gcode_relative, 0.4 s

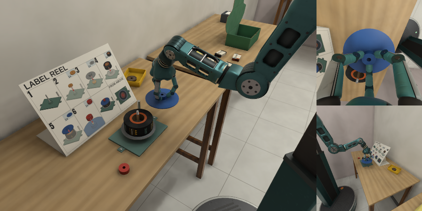R 420 241 135, 0 0 -100, -97 -23 0, 28, tips 0 -23 151, 20 11 151, -19 11 151. Base. Camera -298 531 687, 73 -28 -62, -35 -94 1

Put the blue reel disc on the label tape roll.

G91 G1 X-32.2 Y80.4 Z24.7 A0.0 B-0.1 C5.1 S13.6
